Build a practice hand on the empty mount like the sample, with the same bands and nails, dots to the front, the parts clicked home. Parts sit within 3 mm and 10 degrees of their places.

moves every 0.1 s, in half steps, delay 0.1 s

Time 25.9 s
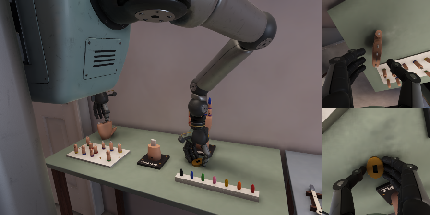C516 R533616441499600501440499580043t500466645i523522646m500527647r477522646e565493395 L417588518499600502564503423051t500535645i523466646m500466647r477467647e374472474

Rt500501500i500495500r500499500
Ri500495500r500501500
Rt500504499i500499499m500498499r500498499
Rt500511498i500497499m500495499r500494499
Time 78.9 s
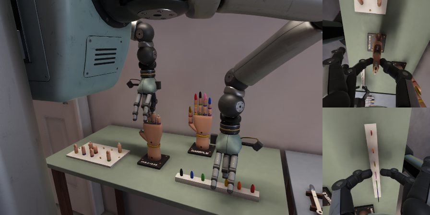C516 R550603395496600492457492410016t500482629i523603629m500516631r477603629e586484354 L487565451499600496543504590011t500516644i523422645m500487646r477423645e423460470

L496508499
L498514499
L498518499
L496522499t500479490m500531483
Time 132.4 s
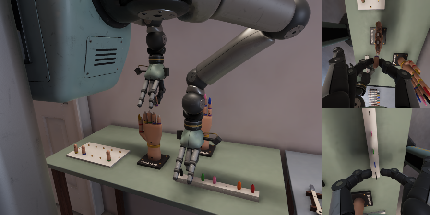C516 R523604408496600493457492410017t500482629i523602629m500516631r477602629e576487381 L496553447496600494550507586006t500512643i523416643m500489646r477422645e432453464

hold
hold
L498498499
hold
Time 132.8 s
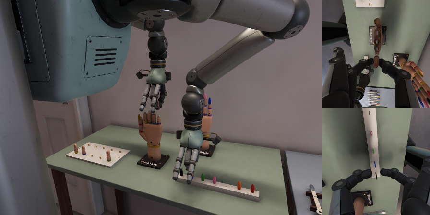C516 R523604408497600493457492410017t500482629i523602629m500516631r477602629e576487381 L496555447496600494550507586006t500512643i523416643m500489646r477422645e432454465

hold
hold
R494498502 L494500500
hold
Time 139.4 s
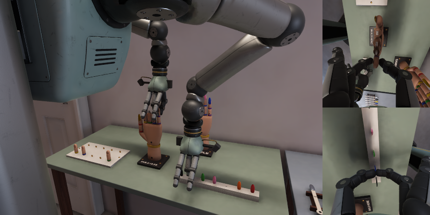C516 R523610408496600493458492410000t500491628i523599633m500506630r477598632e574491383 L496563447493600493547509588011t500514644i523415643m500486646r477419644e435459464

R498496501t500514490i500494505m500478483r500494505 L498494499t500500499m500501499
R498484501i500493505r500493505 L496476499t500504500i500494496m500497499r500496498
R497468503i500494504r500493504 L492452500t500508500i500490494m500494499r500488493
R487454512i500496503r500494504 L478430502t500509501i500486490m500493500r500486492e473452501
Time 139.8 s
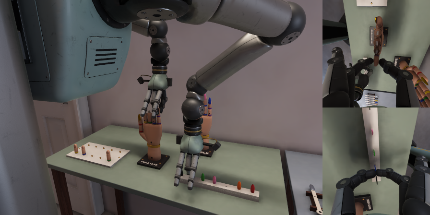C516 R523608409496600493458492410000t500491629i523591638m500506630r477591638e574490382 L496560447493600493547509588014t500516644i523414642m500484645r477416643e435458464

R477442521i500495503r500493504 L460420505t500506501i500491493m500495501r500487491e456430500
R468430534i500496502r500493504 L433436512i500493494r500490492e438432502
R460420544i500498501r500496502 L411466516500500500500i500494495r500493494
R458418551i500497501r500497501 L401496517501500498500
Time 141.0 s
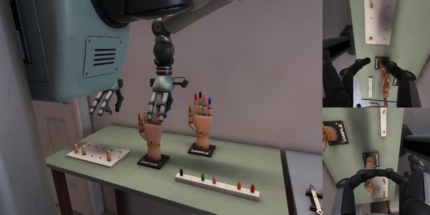C516 R499558439497600493458492410000t500491629i523580645m500506630r477578645e556457404 L443565458497600496546505589027t500523644i523397629m500479646r477398629e383455473

R467450538e455452519 L420560512e422558497
R480478524e469472515 L422562511502500499500e414574489
R491502511e484498511 L423564513504498499500e416570482
R499508502e493506506 L427564512503498497500e418564473
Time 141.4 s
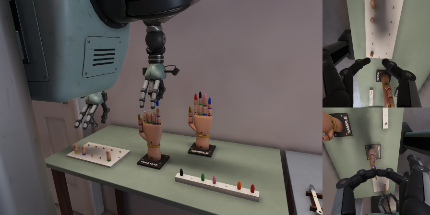C516 R494552445497600493458492410000t500491629i523578645m500506630r477578645e549450407 L428577461499600498546503589027t500523644i523398629m500479646r477398629e369466472

R502504499e499502502 L428564511e425554469
L428566510502500499500e432552465
L428566510504500499500e437548461
L442552508
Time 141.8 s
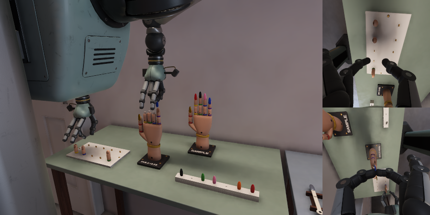C516 R494553446497600493458492410000t500491629i523578645m500506630r477578645e549451407 L410594465500600499545500589027t500523644i523398629m500479646r477398629e348481463

L460536507
L482518503
L498504499
hold
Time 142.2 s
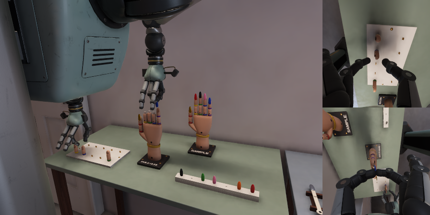C516 R494553446497600493458492410000t500491629i523578645m500506630r477578645e549451407 L404599466501600500545500589027t500523644i523398629m500479646r477398629e344483460

R501498496
hold
hold
hold
R503498495 L505496496
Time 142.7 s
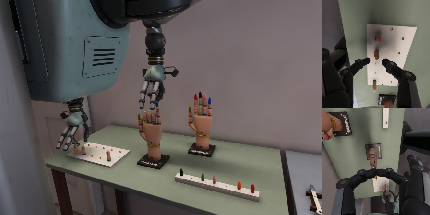C516 R494553446497600493458492410000t500491629i523578645m500506630r477578645e549451407 L404599466501600500545500589027t500523644i523398629m500479646r477398629e344483460

hold
hold
hold
hold
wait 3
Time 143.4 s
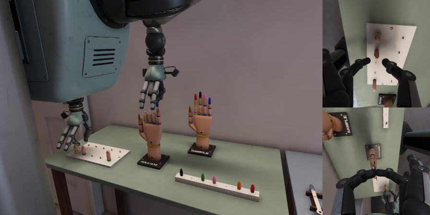C516 R494553446497600493458492410000t500491629i523578645m500506630r477578645e549451407 L405599466501600500545500589027t500523644i523398629m500479646r477398629e345483460

R501504498499502502500
R501510498
R503514497498500501500
R501516498498500501500
R501516498
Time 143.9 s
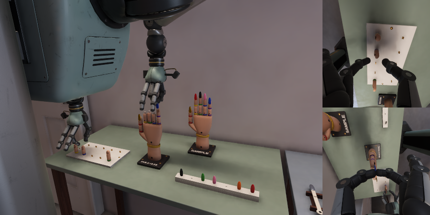C516 R494555446496600491457491410000t500491629i523578645m500506630r477578645e549452408 L405599466501600500545500589027t500523644i523398629m500479646r477398629e345483460

R501512498
hold
hold
hold
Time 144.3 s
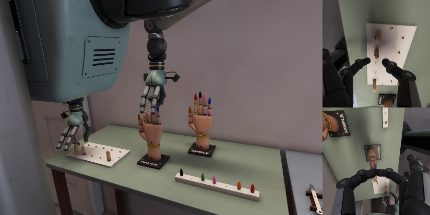C516 R494557446496599491457490410000t500491629i523578645m500506630r477578645e549454408 L405599466501600500545500589027t500523644i523398629m500479646r477398629e345483460

R501506496t500519485m500471474
R501512496t500520484m500470472
R501516498m500469471
R501518498
R501520498
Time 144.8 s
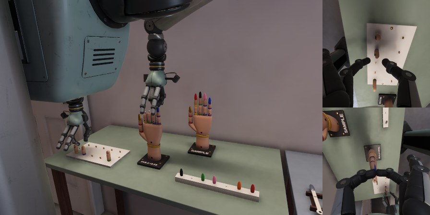C516 R494558446496600491457490410000t500491628i523578645m500506630r477578645e549455408 L405599466501600500545500589027t500523644i523398629m500479646r477398629e345483460

hold
hold
R501510496
R501502496
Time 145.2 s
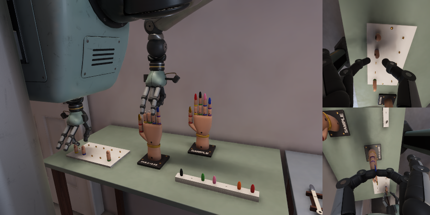C516 R494558446496600492457490410000t500491628i523578645m500507629r477578645e549455408 L405599466501600500545500589027t500523644i523398629m500479646r477398629e345483461

R501498496
R501494496
hold
Rt500521483
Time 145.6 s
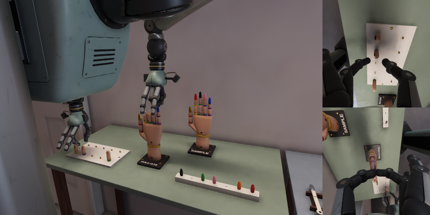C516 R494558446496599491457490410000t500491629i523578645m500506630r477578645e549455408 L405599466501600500545500589027t500523644i523398629m500479646r477398629e345483460

hold
hold
Rt500511492m500481487 L499510498
Rt500499500m500499500 L499522498
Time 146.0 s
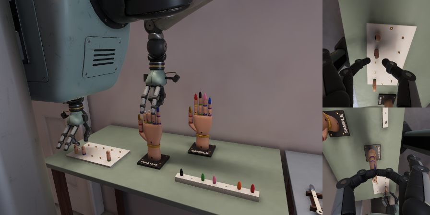C516 R494558446495599491457490410000t500491629i523578645m500506631r477578645e549455408 L405599466501600500545500589027t500523644i523398629m500479646r477398629e345483460

Rm500501500 L501532498
Rt500499500 L501538498t500499500m500501500
R501498498t500499499 L501536496t500496500m500504500
Rt500499499m500501499 L501526496
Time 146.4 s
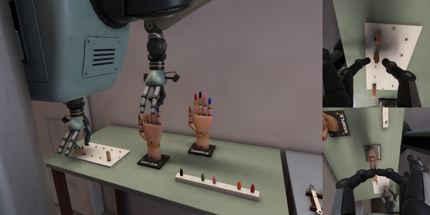C516 R494557446495599491457490410000t500489630i523578645m500507631r477578645e549455408 L405606466500600500545500589027t500523644i523398629m500479646r477398629e347486462

Rt500495499i500502499m500505499r500502499 L501512498t500496500m500504500
Rt500492500i500513493m500510499r500512494 L499502498t500496500m500504500
Rt500494500i500517490m500508500r500517491 Lt500496500m500504500
Rt500497500i500517489r500514492 Lt500496500m500504500
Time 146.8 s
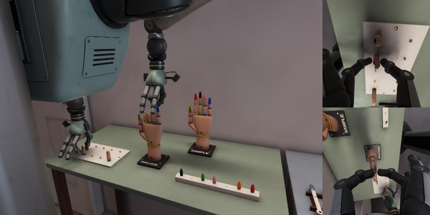C516 R494557446495599491457490410009t500485629i523582643m500512630r477581643e549454408 L405610466501600500545500589018t500519644i523398629m500483646r477398629e348488462

Rm500501500r500513491 Lt500496500m500504500
Ri500508494r500509493 Lt500495498m500509497
Rr500507494 Lt500481491i500504503m500529484r500504504
Ri500503497 Lt500470482i500506505m500544468r500506505
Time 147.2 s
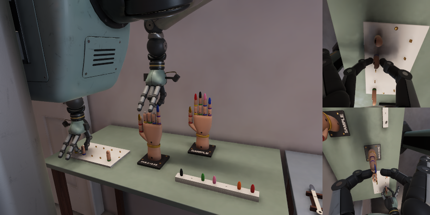C516 R494557446496599491457490410016t500482629i523599632m500516631r477599632e549454408 L405610466501600500545500589013t500516645i523398629m500486647r477398629e348488462

Ri500503497 Lt500466478i500506505m500547461r500506505
Ri500504497r500503498 Li500506505m500547462r500506505
R503498495i500503497 L501496498i500506505r500506505
R514496484r500502498 L501484498t500468480i500507505r500507505
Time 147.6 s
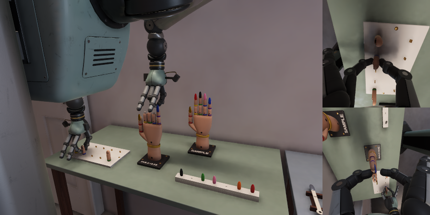C516 R494557446496599491457490410016t500482629i523600632m500516630r477601631e549454408 L405610466501600500545500589008t500513643i523404635m500488645r477404634e348488462

R531498469 L503468497i500506504
R550516449 L515452494
R565536434e555516458 L531440491i500504502m500548461r500504503
R572550430e556522454 L551432490i500504502r500505503
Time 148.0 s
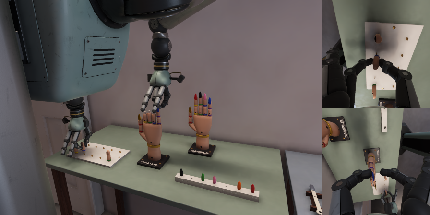C516 R500558440496600491457490410016t500482629i523602629m500516630r477603629e556455403 L406604466501600500545500589008t500513643i523411640m500487645r477411640e347486461

R569554435502500499500 L567428488i500504502r500503502
R565558436 L577430485i500505502r500500499
R563560435 L579434484498498501500i500505502r500501500
R563562435 L581436484i500505502
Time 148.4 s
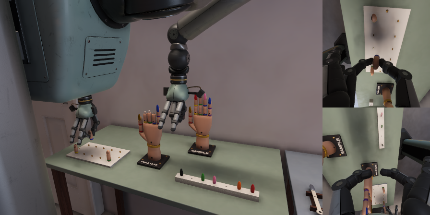C516 R517572424496600492457491410016t500482629i523602629m500516630r477603629e571463389 L421587463501600500545500589008t500513643i523418643m500488645r477414642e358479468

R562564437e547556437 L583438483499500502500i500504502r500505502
R562566437502498499500e546566427 L584440481499500502500e590464531
R562568439e537566425 L586442482r500505502e592448524
R559570442501500498500e529556432 L586442482r500504502e592448516
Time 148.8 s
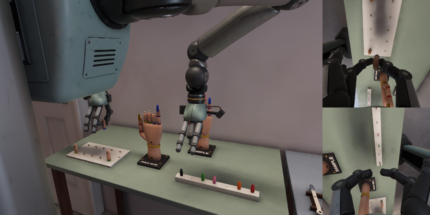C516 R530587410496600492458491410016t500482629i523602629m500516630r477603629e581476373 L440573459500600499544501590008t500513643i523422645m500488645r477419644e377471474

R552570446e522556436 L584444483498500501500e591446508
R537560461e511548451 L585446485e593440499
R522548475e504530476 L587448484e590448494
R509526489 L587450484498498501500e591446485
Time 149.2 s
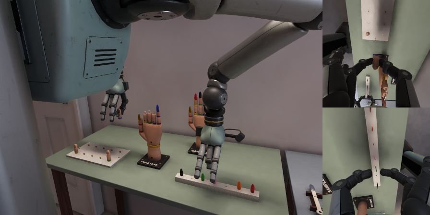C516 R540601400496600493458492410016t500482629i523602629m500516630r477603629e584486362 L459561455499600498544502590008t500513643i523423645m500488645r477422645e397459475

L587450484e590450479
L588452482
L588456482
L577470485
